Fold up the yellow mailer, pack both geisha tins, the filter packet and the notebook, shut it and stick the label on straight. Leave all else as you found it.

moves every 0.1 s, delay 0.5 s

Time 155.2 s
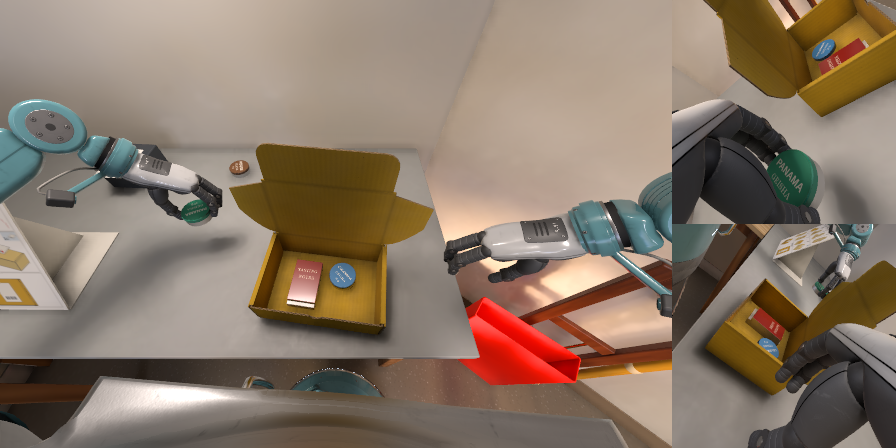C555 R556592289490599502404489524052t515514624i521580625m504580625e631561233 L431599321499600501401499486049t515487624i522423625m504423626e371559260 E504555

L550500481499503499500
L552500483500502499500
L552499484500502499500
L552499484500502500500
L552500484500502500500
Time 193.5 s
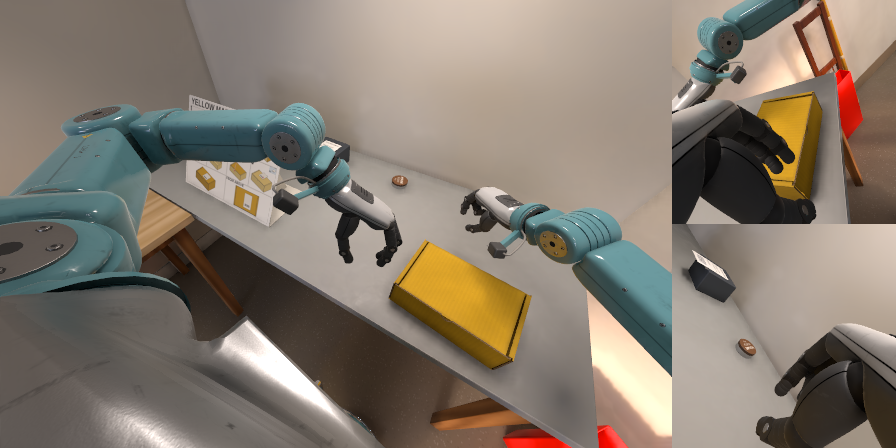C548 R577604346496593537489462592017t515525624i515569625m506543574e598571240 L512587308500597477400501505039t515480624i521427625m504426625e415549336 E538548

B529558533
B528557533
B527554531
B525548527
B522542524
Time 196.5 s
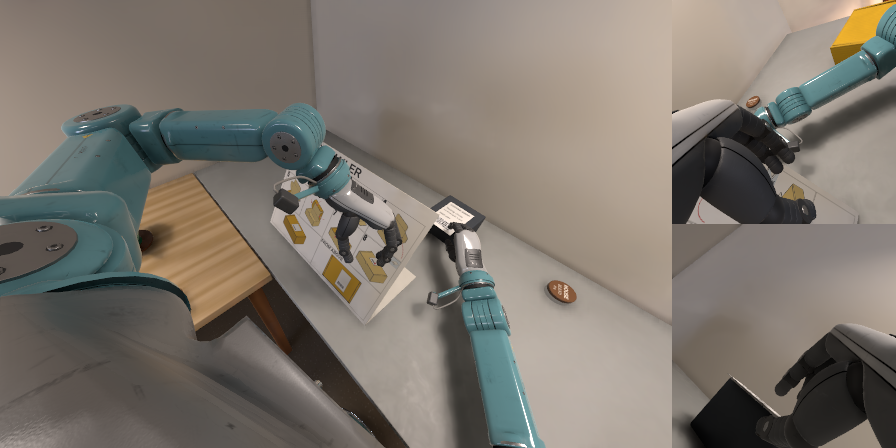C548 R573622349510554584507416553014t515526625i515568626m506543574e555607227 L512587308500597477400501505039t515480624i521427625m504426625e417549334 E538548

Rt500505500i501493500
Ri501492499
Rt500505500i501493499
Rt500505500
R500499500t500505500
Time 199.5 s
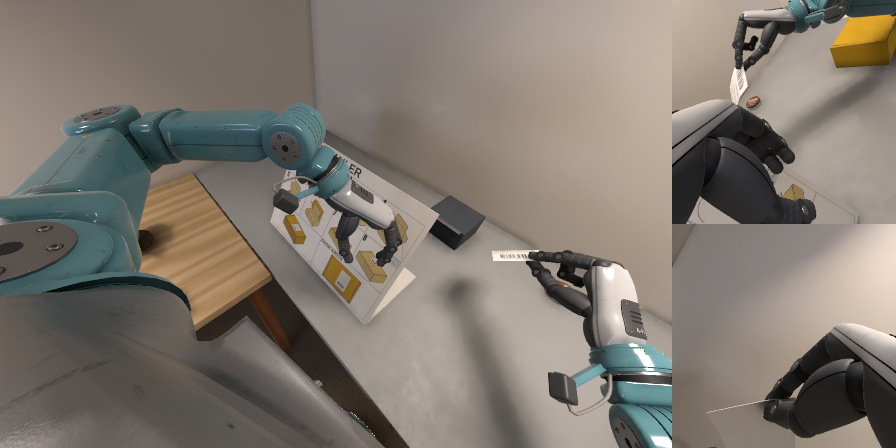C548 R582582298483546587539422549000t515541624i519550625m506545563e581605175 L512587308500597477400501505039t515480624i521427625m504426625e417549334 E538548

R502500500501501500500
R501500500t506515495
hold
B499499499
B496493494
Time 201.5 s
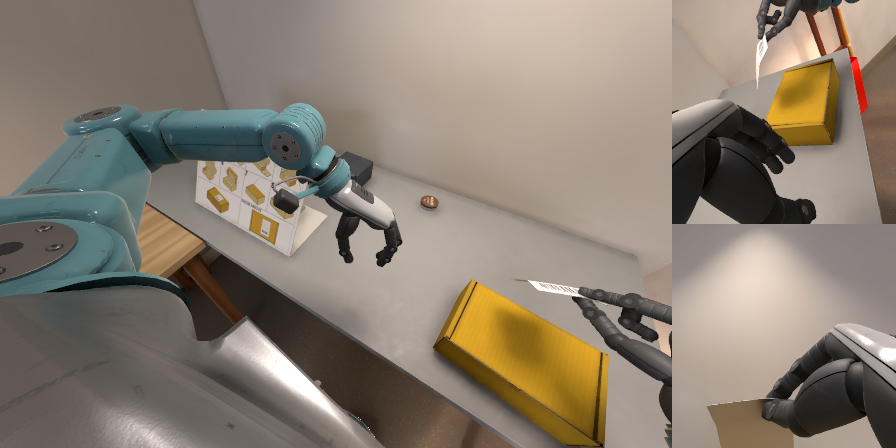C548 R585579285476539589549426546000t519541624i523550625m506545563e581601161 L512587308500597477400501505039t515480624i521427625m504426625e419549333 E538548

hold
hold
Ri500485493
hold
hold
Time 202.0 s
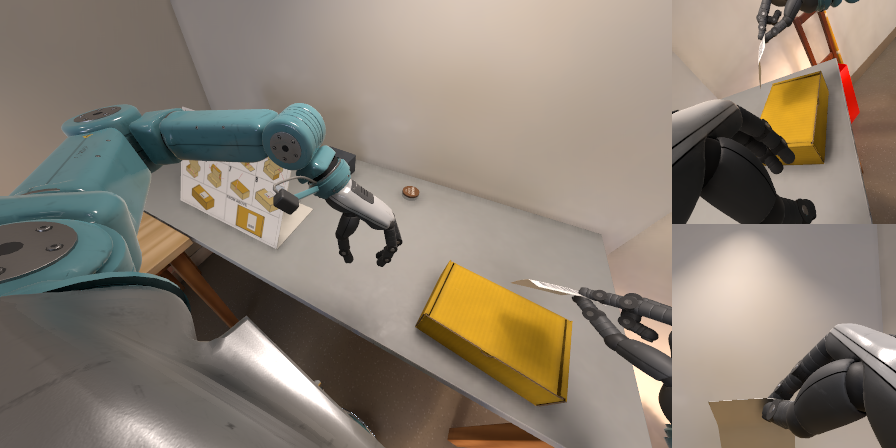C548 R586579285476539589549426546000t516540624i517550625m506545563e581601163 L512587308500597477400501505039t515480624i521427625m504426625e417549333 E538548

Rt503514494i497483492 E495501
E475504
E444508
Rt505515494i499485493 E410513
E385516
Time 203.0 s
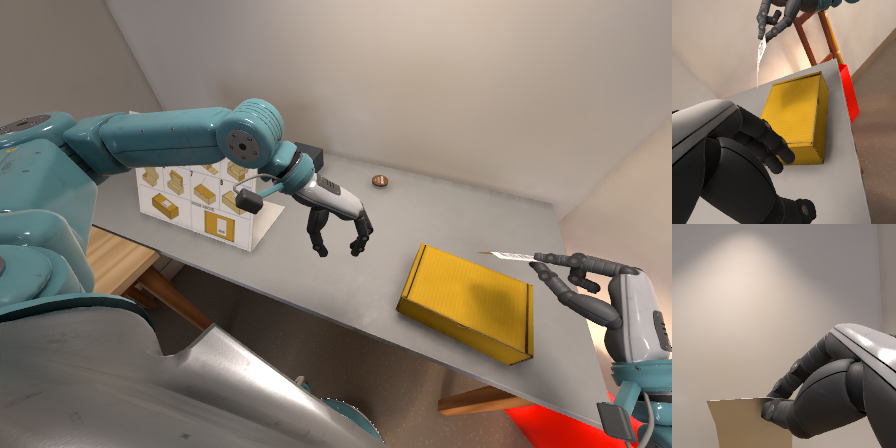C550 R568578306454539580536426557000t518540624i521549625m506545563e596600187 L491586309506597478402501479039t515480624i521427625m504426625e393548309 E523550

Ri503490496
Ri502491496
Rt504512495i501489495
Rt503511495
Rt503510495
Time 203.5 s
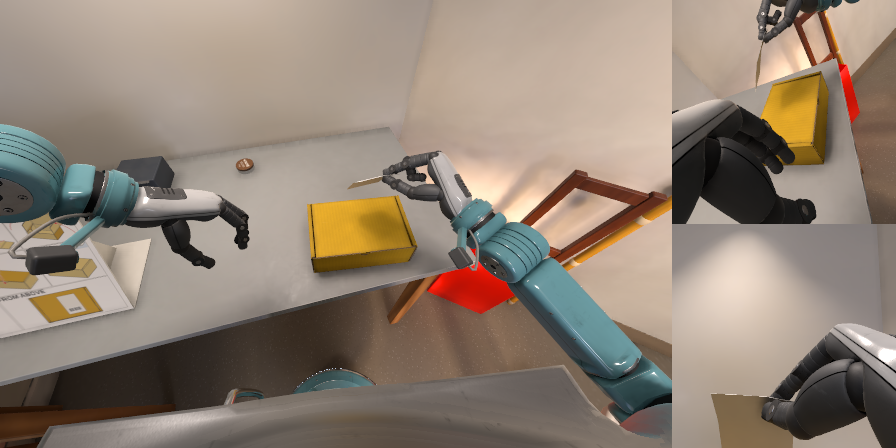C555 R519576332419539544501426567000t517540624i517549625m506545563e604599245 L452585294516597484428501431039t515480624i521427625m504426625e368547244 E492555

Rt502511495i500487494
R500504501500502500500i499487494 L510502513502501501500
R500508501500505500500t502513496i498486494 L524505531505503503500
R500512502500507501500i497485493 L532507542507504504500
R500512503500508501500i498485493 L534507544508504505500
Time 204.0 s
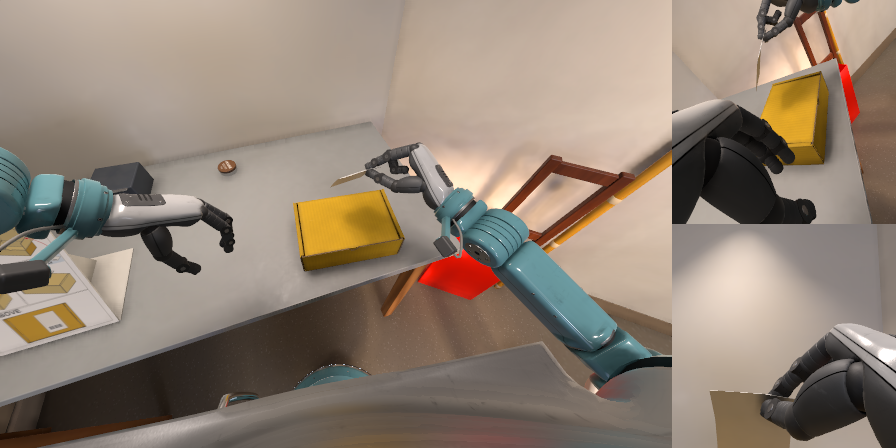C555 R516576333418539542499426567000t519540623i521550625m506545563e604598248 L450585293517597485430501429039t515480624i521427625m504426625e367546240 E490555

R500512502500508500500t504514496i500486494 L534507543509504504500
R500512501500507500500t505515495i502489496 L534507543509504504500
R500513502500507500500i502488495 L533507544508504504500e535503539
R500512502500507500500i502488495 L533508544508505505500e537500536
R500508501500505500500t503514495i503486494 L530511545507508505500
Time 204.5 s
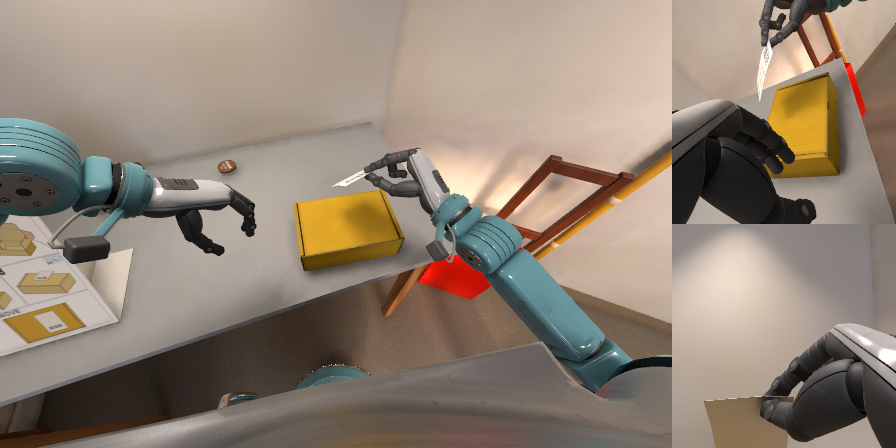C555 R516580333421538548505426567000t518540623i517549625m506545563e596604241 L460587306512599491426503432039t515480624i521427625m504426625e377551259 E490555

L527516546506511505500
R500501501 L522522546504515505500
Rt500514495i499482492 L517527546502519506500
L510521533501515504500
L504509514501507502500
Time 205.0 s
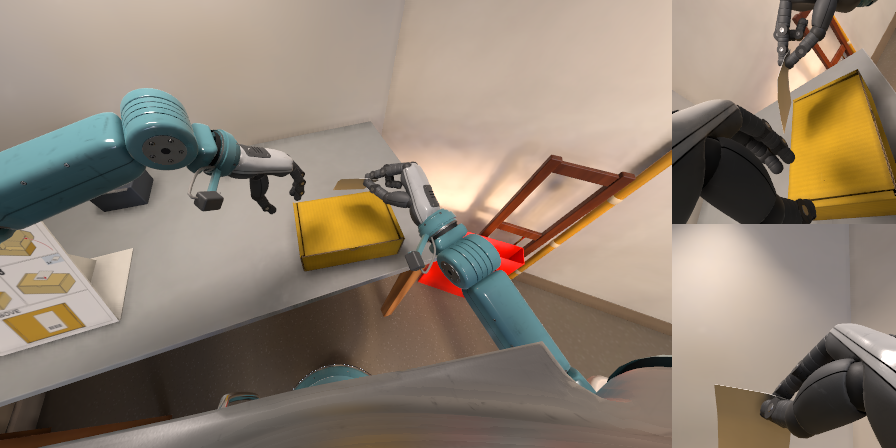C555 R517587335428538558514426566000t519541624i517551625m506545563e584609233 L479592332503600504419505442039t515480624i521427625m504426625e396553280 E490555

Rt503514495i502486494
L499500500501500500500
hold
R500504501501498498500
R499508501504495496500
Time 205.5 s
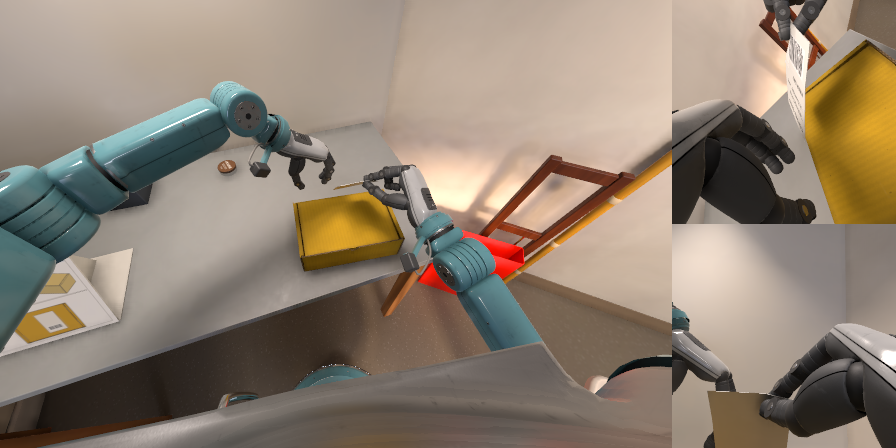C555 R516587335429538559514426566000t518540624i517550625m506545563e584609233 L486602350497600507407500463039t515480624i521427625m504426625e415556289 E490555

R499511502506492494500
R500512503506491494500t501514495
R500512504506491494500
R500512503506492494500
R500509502504494496500
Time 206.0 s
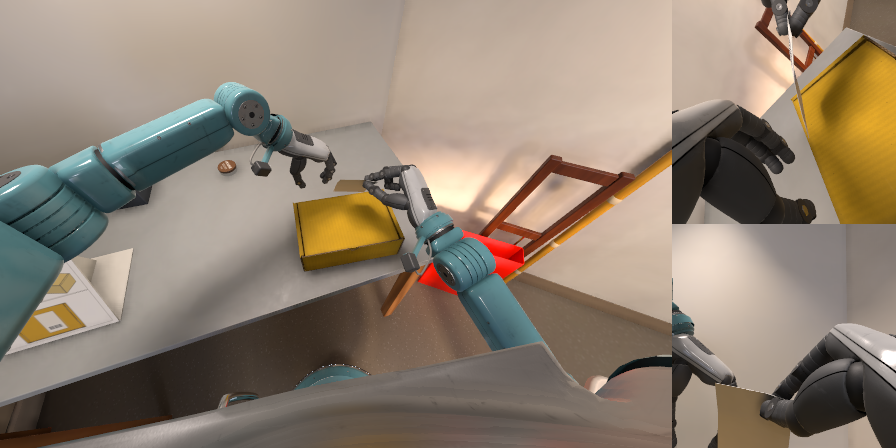C555 R516588335428539558511425565000t519540624i517550625m506545563e588608235 L486602351497600508407500463039t515480624i521427625m504426625e415556289 E490555

R500504501502497498500
hold
hold
R500499501496504503500
R499498501492507505500t500514495i503485494
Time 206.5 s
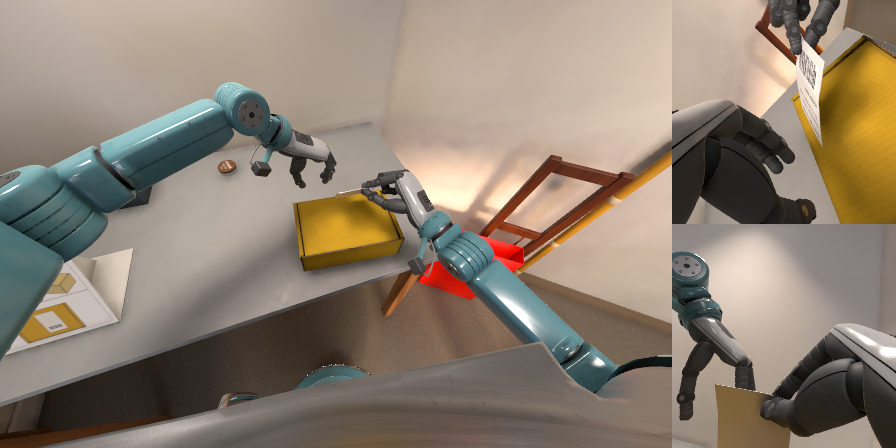C555 R516594337424541551494418556000t518541624i517550625m506545563e600602244 L486602351497600508407500463039t515480624i521427625m504426625e415556289 E490555

R499498501494506504500
hold
hold
hold
R500503499
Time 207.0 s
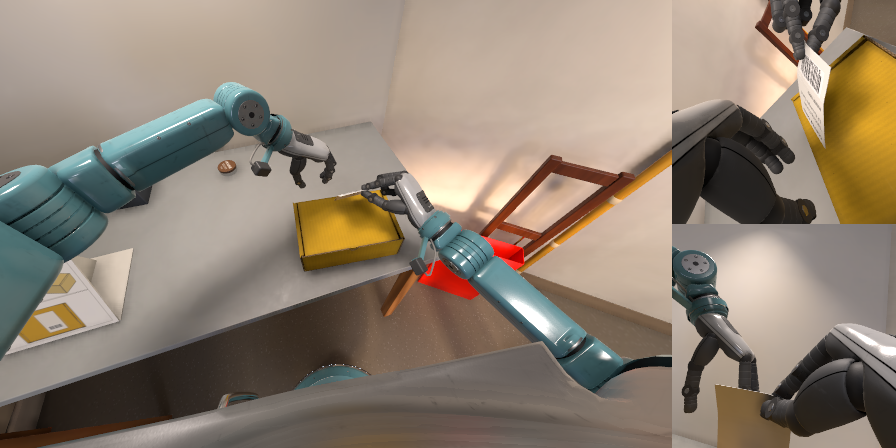C555 R516594337425541551496419559000t518541624i517550625m506545563e596604242 L486602351497600508407500463039t515480624i521427625m504426625e415556289 E490555

R500506498
R500507498
R500506497t499513495i503484493
R500507496
R501508495 L501500500
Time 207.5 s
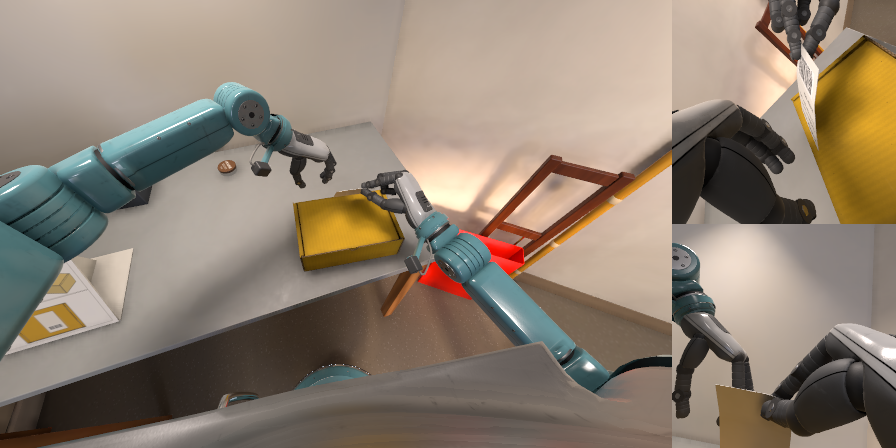C555 R516594337426541553501421562000t518541624i517550625m506545563e595605241 L486602351497600508407500463039t515480624i521427625m504426625e415556289 E490555

R501509493 L508502499500502500500
R502510491 L516504498500503500500
R502511491 L520505498500504500500
R502512491 L520504498500504500500
R501513491 L520504498500504500500
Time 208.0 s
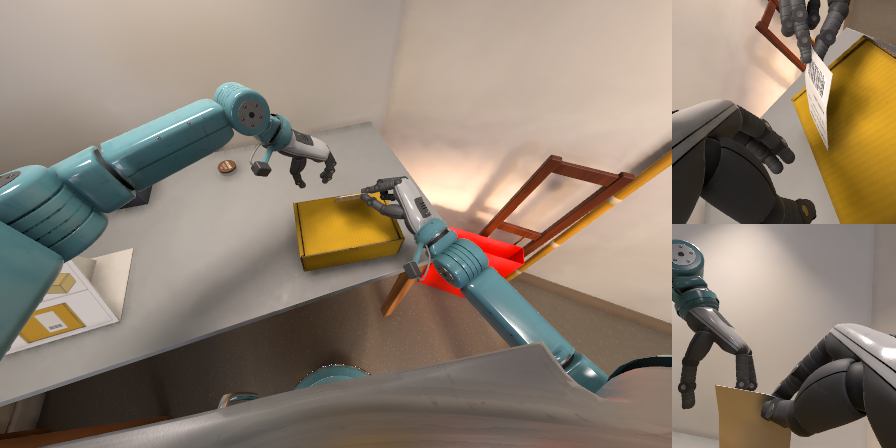C555 R516598336425541553501421562000t517540624i517550625m506545563e594605238 L486602351497600508407500463039t515480624i521427625m504426625e415556289 E490555

R501513492 L520505497500504500500
R502513494 L520505497500503499500
R502514495 L520504498500503499500
R501514495 L520504498500504500500
R501514495 L519504498500504500500
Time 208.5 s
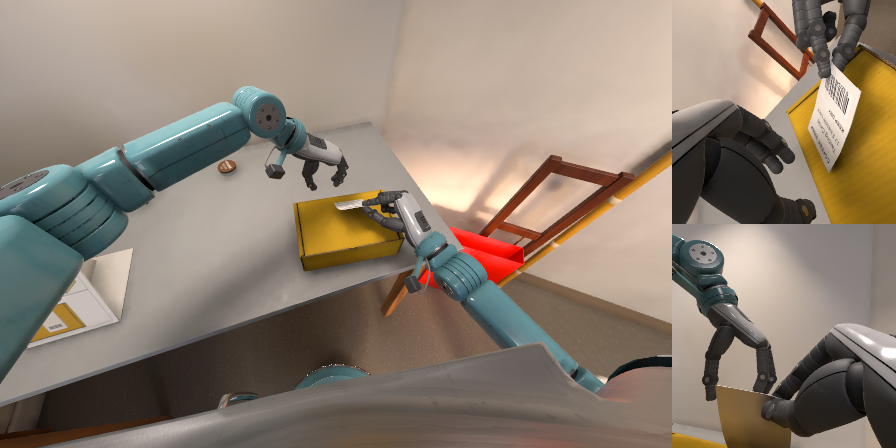C555 R517604330426541553501421562000t517540624i517550625m506545563e594605232 L496604350497600508405500469039t515480624i521427625m504426625e422557291 E490555

R500508497 L512503499
R500503499t498513495i503484493
hold
hold
hold
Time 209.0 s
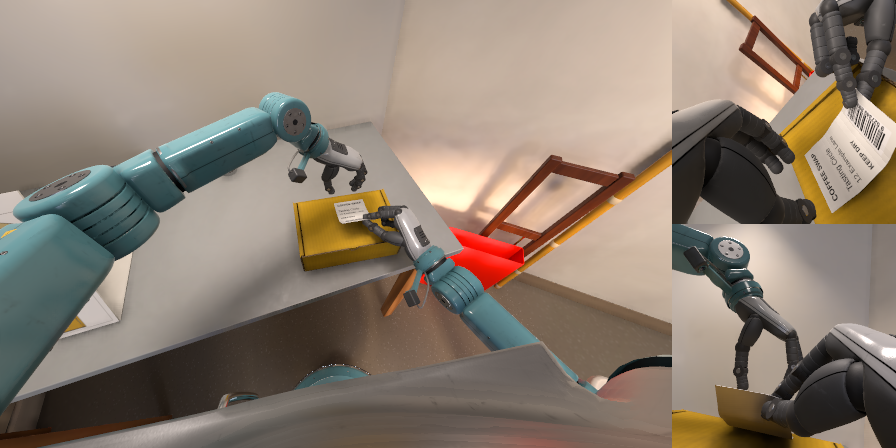C555 R518612327426541553500421562000t517540624i517550625m506545563e593605229 L507607348498600508403500476039t515480624i521427625m504426625e431558293 E490555

L500509497e498501500
L501518494
L501520494
L501517495
L500513497
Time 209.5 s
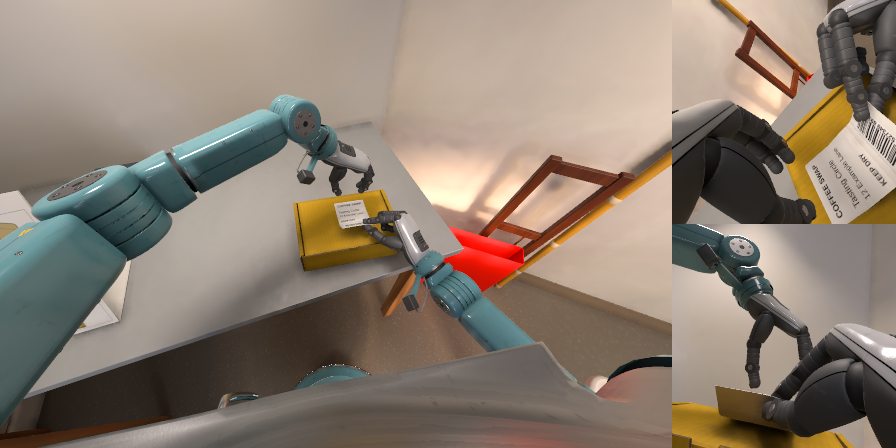C555 R518612327426541553500421562000t517540624i517550625m506545563e593605229 L508607348499600508403501476039t515480624i521427625m504426625e432559293 E490555

L500510499
L500508500
L500508500
L500511500t500499500
L499513500
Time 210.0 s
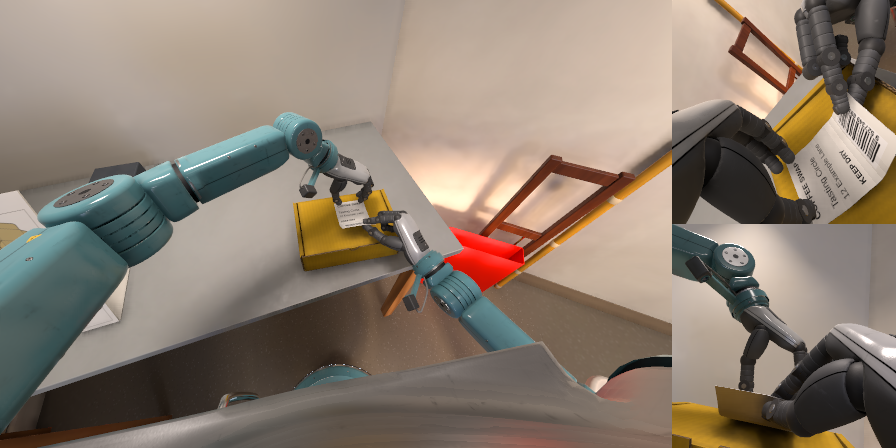C555 R518612327426541553500421562000t517540624i517550625m506545563e593604229 L508615346499600508403501476039t515480624i521427625m504426625e432562292 E490555

L499514500t500498500
Lt500496500i500500501m500501500
Lt501492499i500502500m500502499
Lt501490499i500503500
Lm500502500
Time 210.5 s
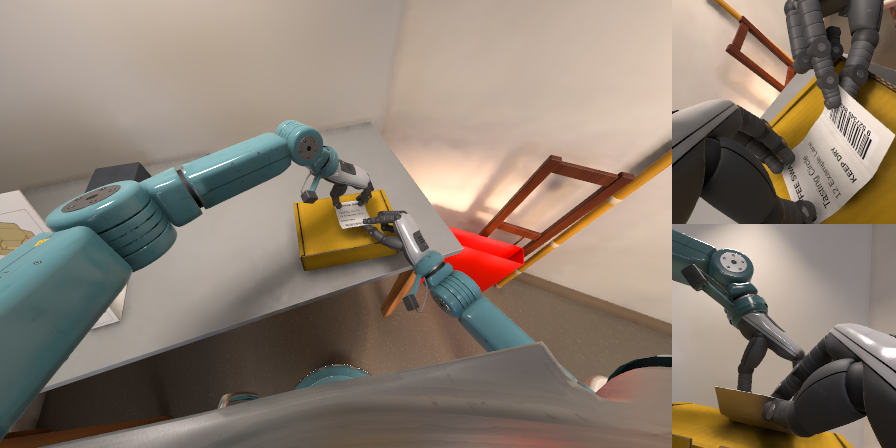C555 R518612327426541553500421562000t516540624i517550625m506545563e593605230 L509617346499600508403501476040t515482624i521428625m504426625e433563292 E490555

Lt501491499
Rt498510497i502487495 Li500502500
R500499502t500503499i501496499 Lt501492499
R500498503t500499500i500501500
R500498504t500499500i500501500 Lt501493500i500501500m500499500
R500498504t500501500i500499500 Lt501494500
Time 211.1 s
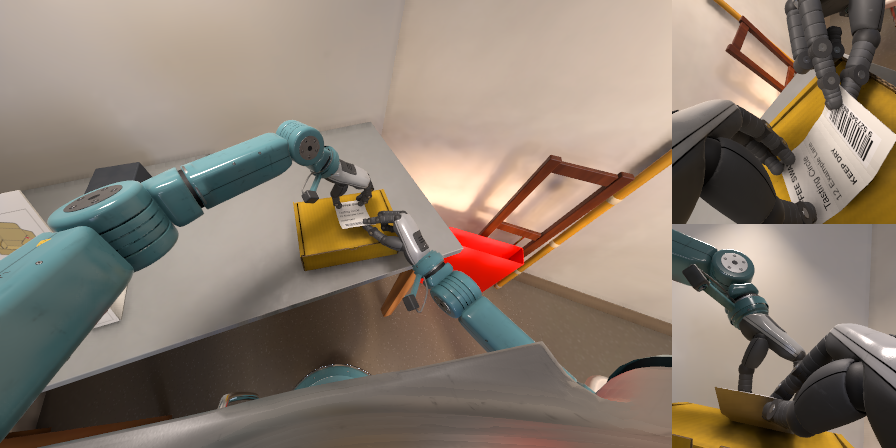C555 R518612327426541553500421562000t516540624i517550625m506545563e593605230 L509616346499600508403501476039t515482624i521429625m504429625e433563292 E490555

R500498504t500501500i500501500
R500498504t500502499
Rt500495499i499511500m500500501 Lt501495500
R500499503t499498499i499506499m500499504
R501498499t499491499i499510499m500499505
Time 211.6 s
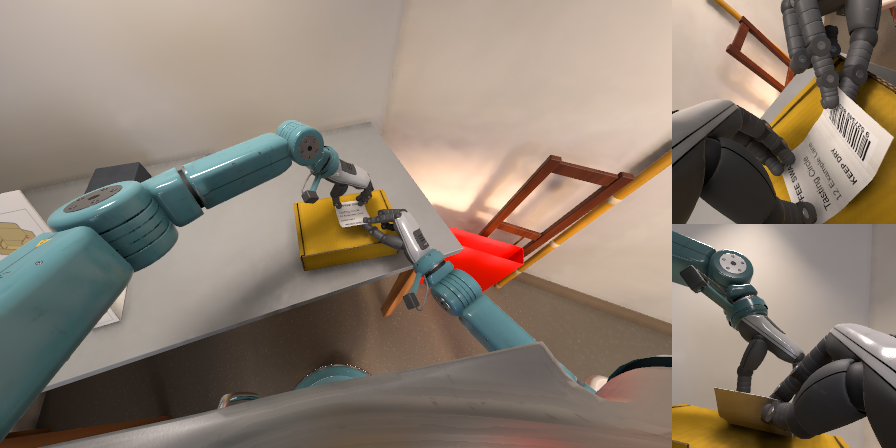C555 R518611328426541553500421562000t516538625i517550625m506545563e594605230 L509616346499600508403501476039t515482624i521428625m504428625e433563292 E490555

R503498495t498486500i499510500m500500504
R503499492t498485500m500500504
R503500491t499494501m500501504
R504500491t500501500
R505500489t501504500m500500502
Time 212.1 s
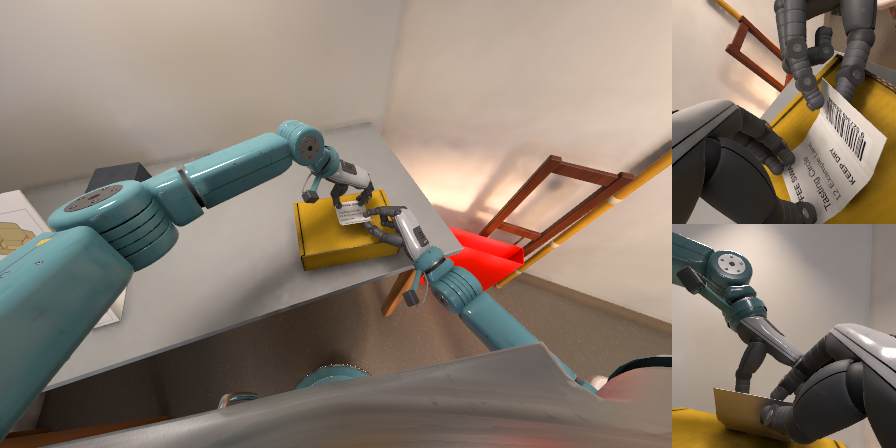C555 R518610329425541553500421562002t516535624i516558625m506544566e594605231 L509616346499600508403501476039t515483624i521429625m504428625e433563292 E490555

R507499487m500500502
R508499486
R506500491m500500502
hold
hold
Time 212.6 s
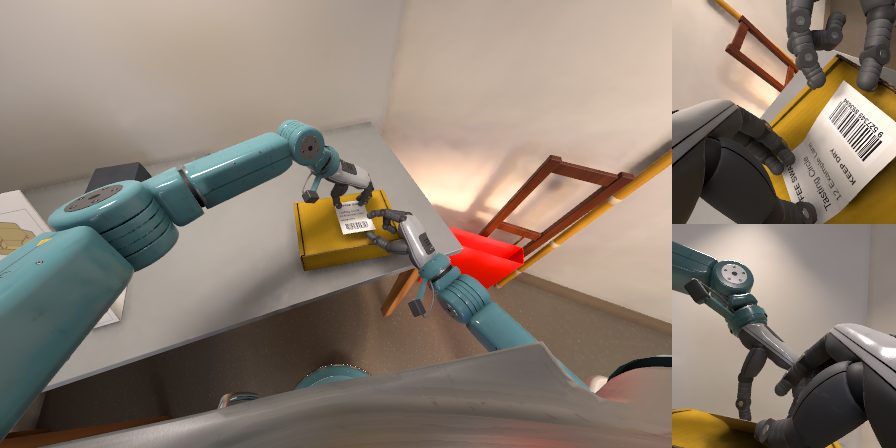C555 R520609323426541553500421562016t515525624i515567625m506545571e596602225 L509616346499600508403500476039t515483624i521429625m504428625e433563292 E490555

Rm500499501
hold
hold
hold
R500502502
hold
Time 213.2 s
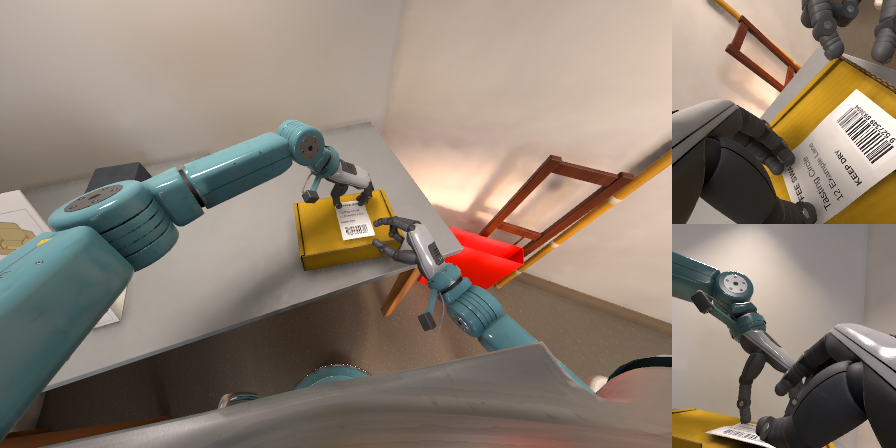C555 R522609319426541553500421562014t515526624i515567625m507543574e598600221 L509616346499600508403500476039t515483624i521429625m504428625e433563292 E490555

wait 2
R499508494501501490500 L497512500
R498516486503503480500 L497511500
R497519481504503476500 L498509500
R497520481504503476500 L498508500
R497521484504503477500
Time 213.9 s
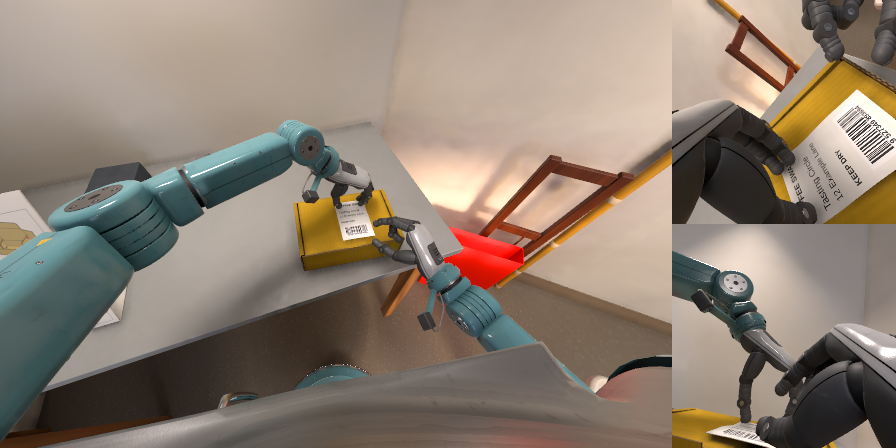C555 R522609319425541553500421562014t515526624i515567625m507543574e597600221 L509616346499600508403500476039t515483624i521429625m504428625e433563292 E490555

R497522487504502479500 Li500501500
R497521495502501486500
R497519504 L499508498i500500501m500499500
R498513509500500499500 L501508492t500497500
R498507509 L502509484
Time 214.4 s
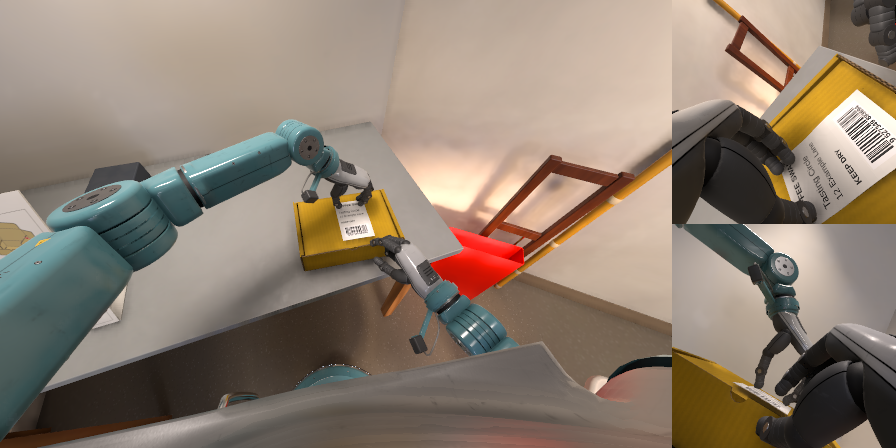C555 R521620310450562560472423557014t515526624i515567625m507543574e594598210 L509616346499600508403501476039t515482624i521428625m504428625e432563292 E490555

R499502505 L503509478i501499500
L503509477
L504509477
L504509477e493502498
L504509477t504501500
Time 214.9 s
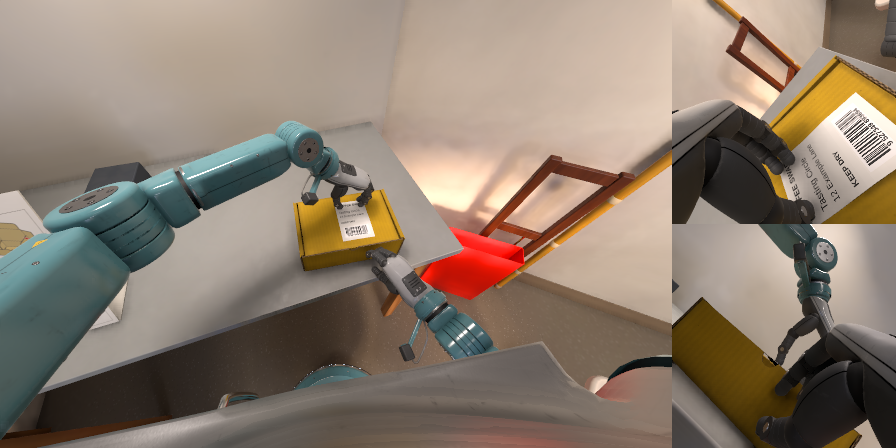C555 R520628311459567562463426555014t515526624i515567625m507543574e590600210 L509616343499600509403501476036t513479624i520429625m504427625e430564291 E490555

L503509478
R500501501 L503509477
L503507479
L501500488t501501500i501498500m500499500
L499492498t501499501i501501501m500502501
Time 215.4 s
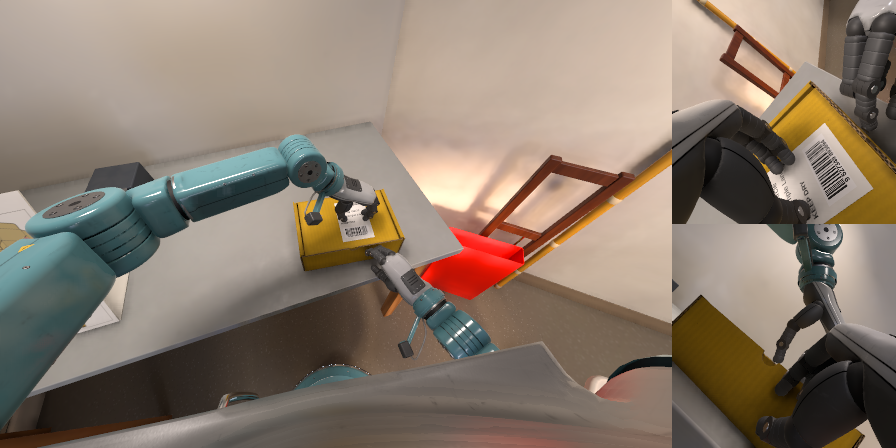C555 R520628311459567562463426555014t515526624i515567625m507543574e590600211 L511617333499600509403501476035t511478624i521428625m504427625e426564290 E490555

L497488511t501496500i500504500m500505500
L496490520t500496500i500504500
L496495521t500495500i500505500m500506500
L496498520i500504500m500505500
L496499518t500497500i500504500m500505500
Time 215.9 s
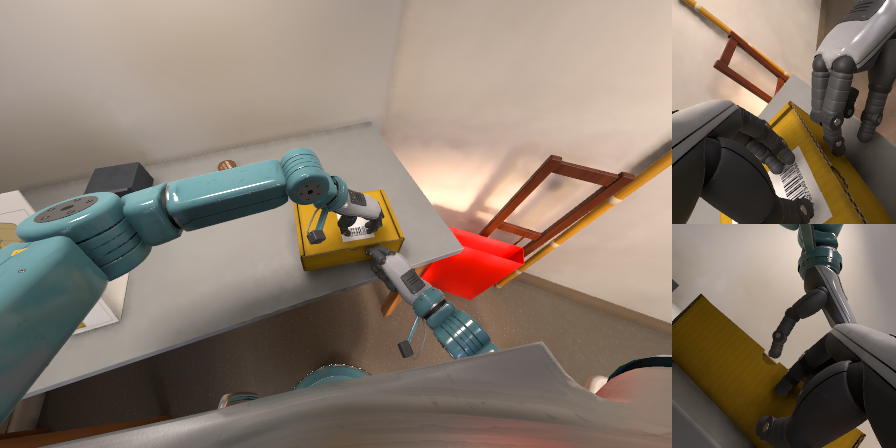C555 R520628311459567562463426556014t515526624i515567625m507543574e590600211 L512616326499600508403501476037t515479624i521428625m504427625e423565289 E490555

L496499517t500496500i500505500m500505500
L496500517t500496500i500504500m500505500
L497500517t500496500i500504500m500505500
L497500518t500496500i500505500m500505500
L496501517t500496500i500505500m500504500
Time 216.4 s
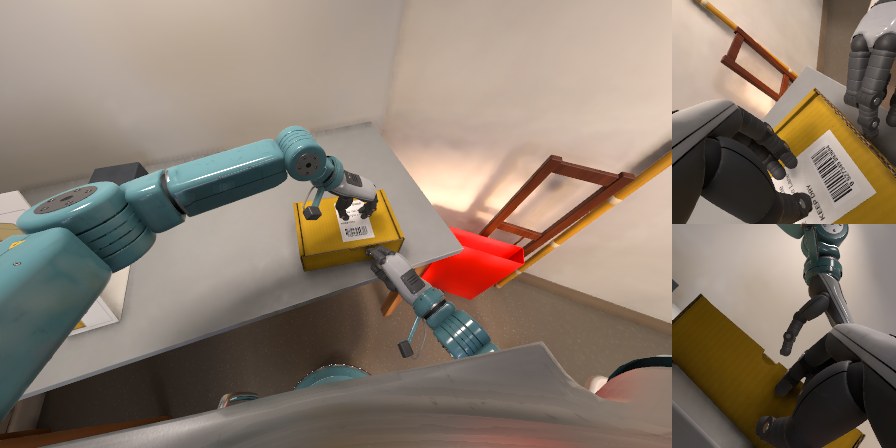C555 R520628311459567562463426556014t515526624i515567625m507543574e590600211 L510613336499600508403501476024t515473624i521434625m504435625e426562291 E490555

L497504513t500496500i500505500m500503500
L498507509t500496500
L499509505t500496500
L500510501t500495499i500504499m500502499
L501510496t500499500i500501500m500501500
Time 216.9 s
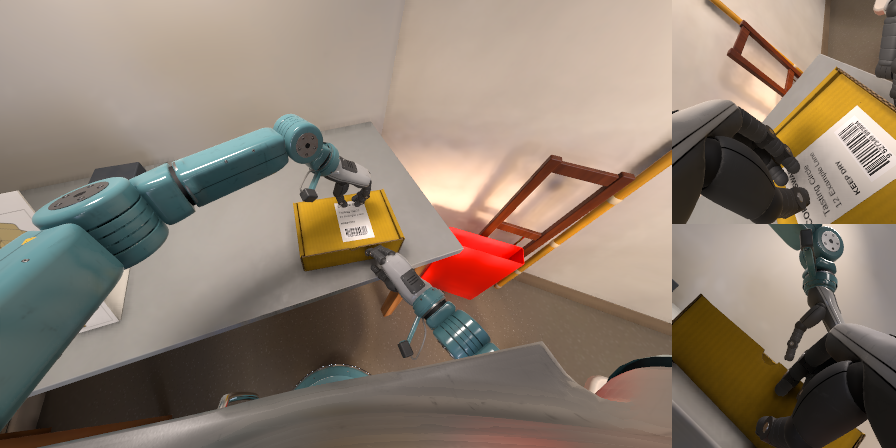C555 R520628311459567562463426556014t515526624i515567625m507543574e590600211 L508613345499600508403501476011t515468624i521441625m504442626e431562292 E490555

L502508490t500499500i500499500m500500499e495502499
L503509483m500499501e490502498
L504509477i500497501m500499500
R500500500 L505509473t505500501i500497501
L505509472t506500501i500496502
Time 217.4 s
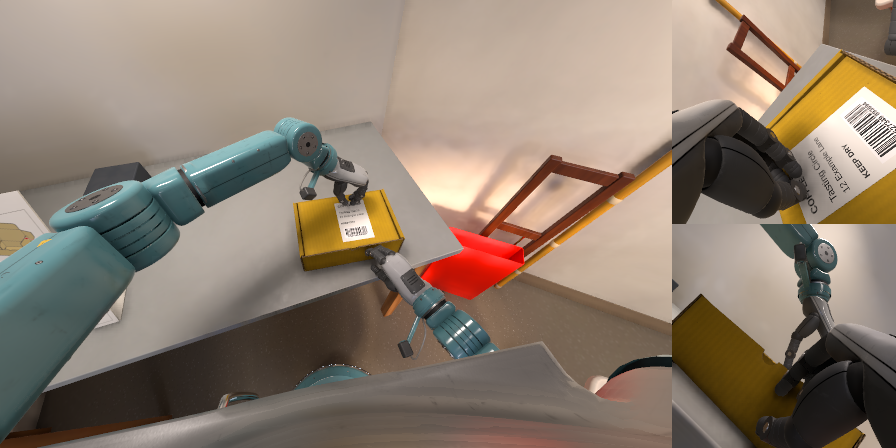C555 R520628311459567562463426555014t515526624i515567625m507543574e590600211 L508616347499600508403501476002t514463624i521446625m504445625e433563291 E490555

L505509472t507500501
L504509473t506500501i501495502
L504509473
L504509474t505502501
L502509482i501496501
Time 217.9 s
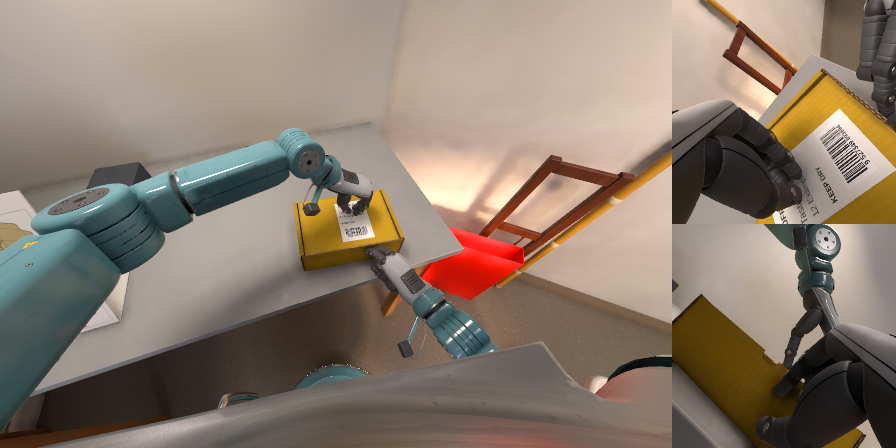C555 R520628311459567562463426555014t515526624i515567625m507543574e590600211 L510617337499600509403501476002t513462624i521446624m504444625e427564290 E490555

Li501496501
Lt504503501
Lt504504501
hold
Lt503505501
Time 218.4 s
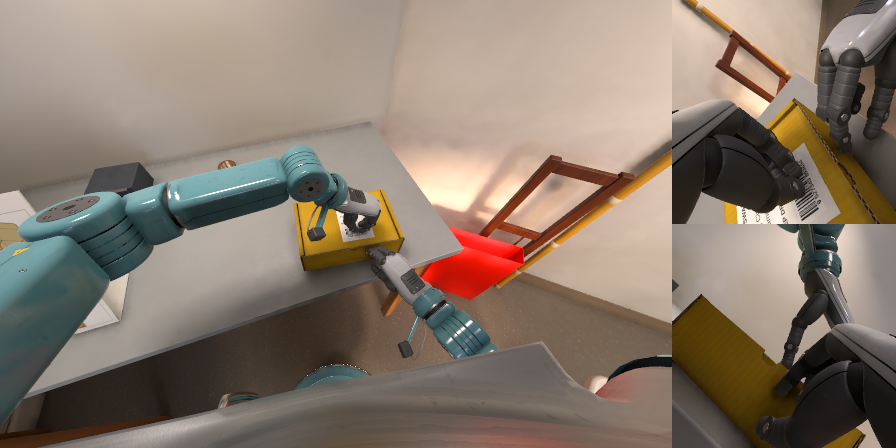C555 R520628311459567562463426555014t515526624i515567625m507543574e590600211 L513617326499600509403502476001t515460624i521445625m504444625e424566289 E490555

R500500500
R500500499 Lt503505501
Lt503505501
hold
Lt502505501i500496501
Lt502505501
R503496495t500494500i500507500 L495500497t501512501i500490501m500494500
R509490486499499499500t500488500i500512500 L487484496499498501500t501519500i500482500m500488500
R517484488499496499500t500488500i500512500 L478473497500496499500t499521499i500477498m500484500e476484499
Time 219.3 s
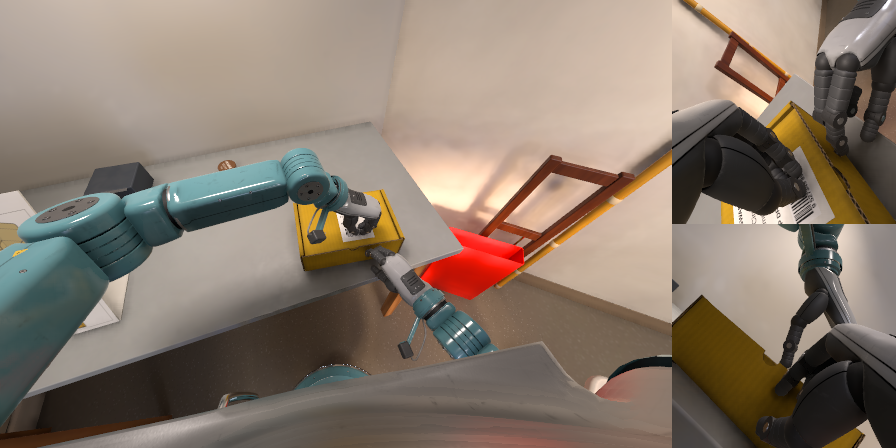C555 R520628311459567562463426555014t515526624i515567625m507543574e590600211 L513617326500600509403502476002t516462624i521444625m504444625e424566289 E490555

R526481500498492498500 L469474497501495499500t498516499i500483499m500483500
R532481511497490497500 L464482497501494499500t498510500m500486500
R533481516497490497500 L462485498500494499500t499504500i500498500
R532481516497490497500 L462485497500494498500
R532480515497490497500 L462485497501494498500i500501500
R533481515497490496500 L462486497501494499500
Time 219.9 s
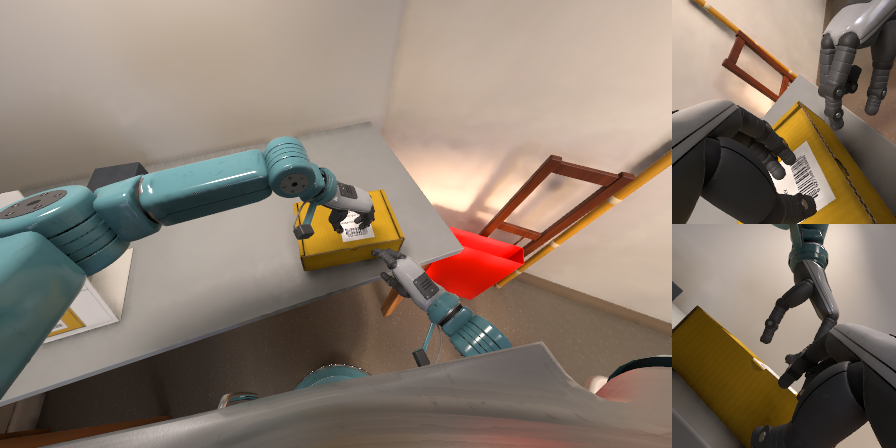C555 R527622308456569558458427555032t515515624i515579625m507543574e602593212 L504608324499600509404502472043t517483624i521422625m504428625e414561288 E490555

R533481515497490496500 L462485497501494499500
R533481516497490497500 L462485497500493499500
R532480516497490497500e511456523 L462485497500493499500
R524485512498492497500e505473513 L463485497501494499500
R513494506 L463485497501494498500
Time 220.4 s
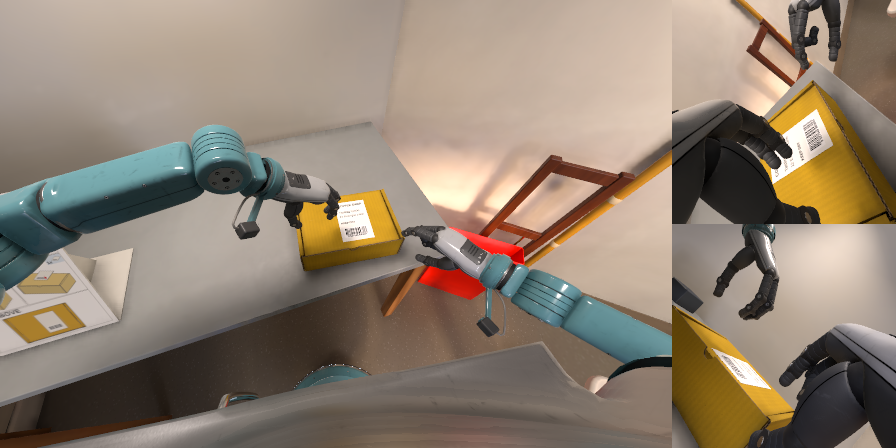C555 R545611315451575545444434549033t515514624i515580625m507543574e628568233 L484600323501599511408506461052t516487624i521420625m504420625e396558278 E490555

L471488497500495499500
L486495498
L497499500
L500501501500500500500
hold
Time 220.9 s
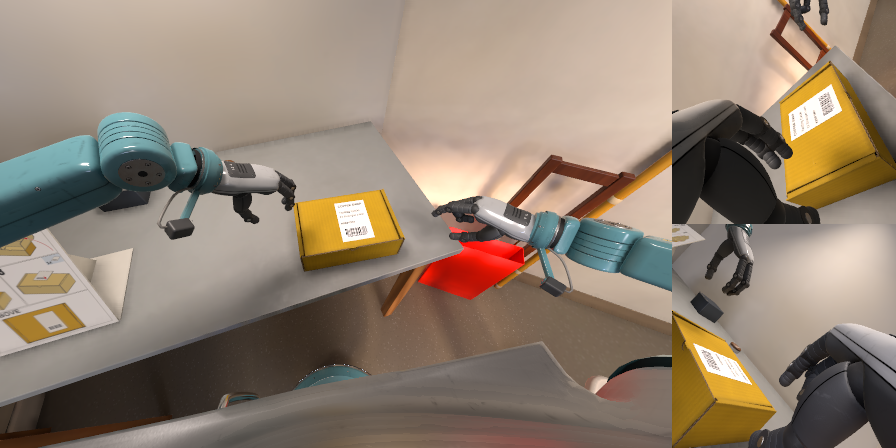C555 R558603321448579534434438543033t515514624i515580625m507543574e634548243 L462591321503599513414509449052t515487624i521420625m504420625e381553265 E490555

hold
L500500500
R500500500
hold
hold
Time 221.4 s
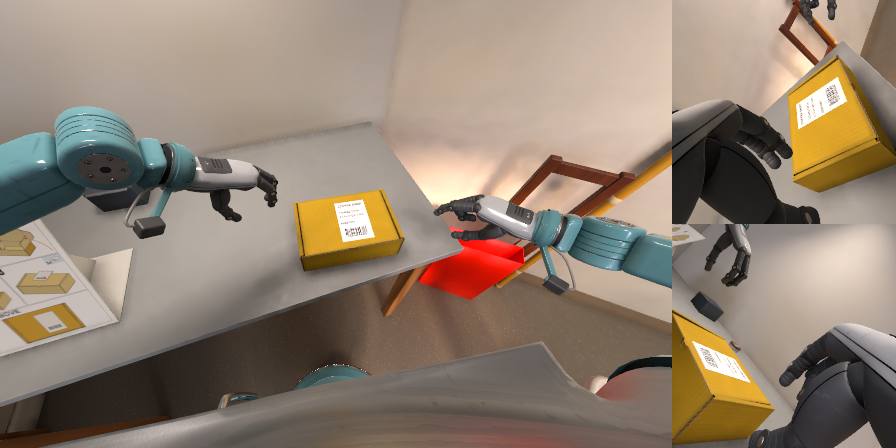C555 R558603321449579534434438543033t515514624i515580625m507543574e634549243 L460590321503599513415509449052t515487624i521420625m504420625e379552263 E490555

hold
hold
hold
hold
hold
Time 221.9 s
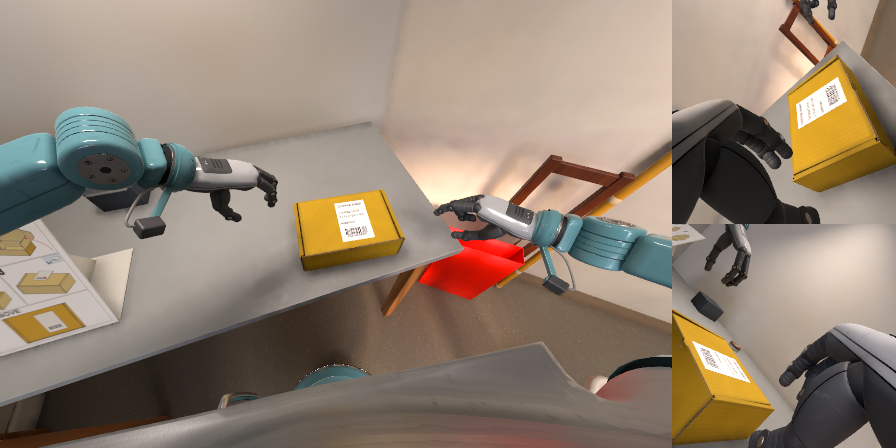C555 R558603321449579534434438543033t515514624i515580625m507543574e634548243 L460590321503599513415509449052t515487624i521420625m504420625e379552263 E490555

hold
hold
hold
hold
hold
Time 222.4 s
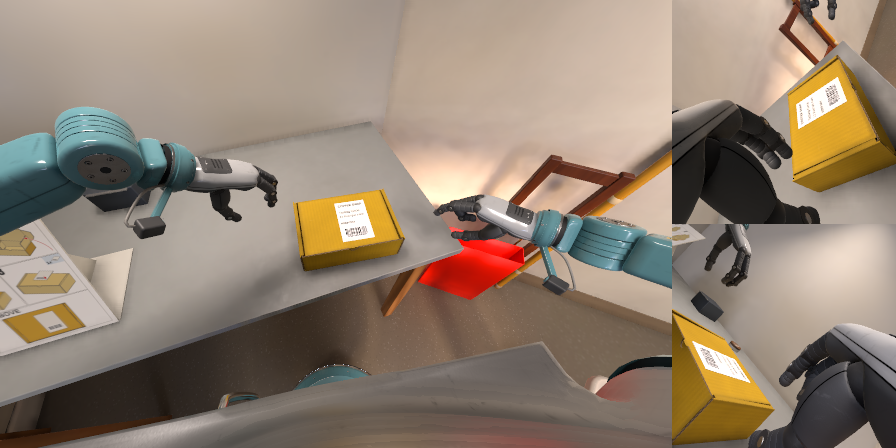C555 R558603321449579534434438543033t515514624i515580625m507543574e634548243 L460590321503599513415509449052t515487624i521420625m504420625e379552263 E490555

done
